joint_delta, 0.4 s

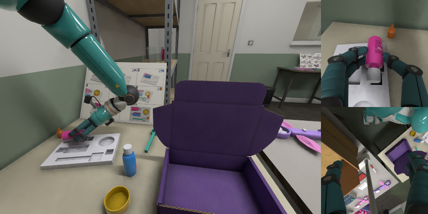R joints 21 141 26 124 -21 79 134, 230 -190 470, 2 19 -98, -1 98 19, 126, tips 0 -75 146, 12 74 147, -12 74 147. L joints 75 71 -119 84 -88 89 74, 234 561 46, -69 45 -56, 62 77 -15, 26, tips 0 23 145, 12 -20 147, -12 -20 146. Torso joints 484. Base. Head 46 24. Camera 173 66 324, 64 66 -40, 72 -70 0

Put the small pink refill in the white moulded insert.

Ri500500500m500500500 L489486500485498495501485t500489497i500508498m500508498 B500500500
